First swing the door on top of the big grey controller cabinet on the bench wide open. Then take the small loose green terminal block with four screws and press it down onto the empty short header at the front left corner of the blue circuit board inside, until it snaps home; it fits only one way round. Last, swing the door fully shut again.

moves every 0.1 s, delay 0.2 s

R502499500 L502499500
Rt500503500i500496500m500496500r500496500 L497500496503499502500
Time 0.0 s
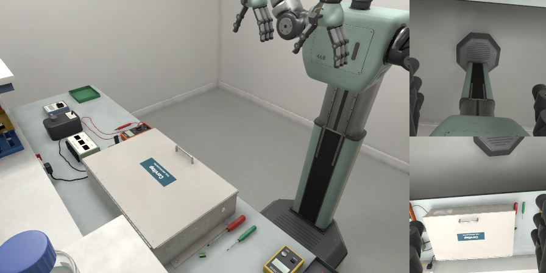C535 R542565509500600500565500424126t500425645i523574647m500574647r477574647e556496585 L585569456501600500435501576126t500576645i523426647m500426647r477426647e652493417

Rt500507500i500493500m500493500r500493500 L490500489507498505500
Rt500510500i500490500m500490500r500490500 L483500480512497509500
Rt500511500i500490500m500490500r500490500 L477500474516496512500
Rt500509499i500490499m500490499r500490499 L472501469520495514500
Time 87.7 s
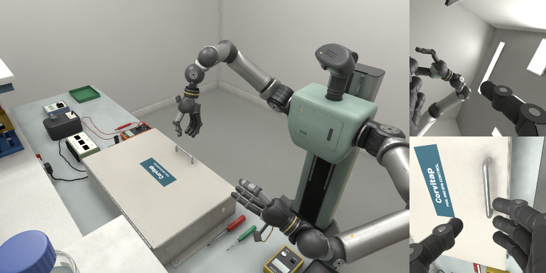C535 R480655481482594472574532559034t500473645i523526646m500525646r477525647e525600567 L526642393426462556502416446068t500512644i523425646m500426647r477427647e652652375

done
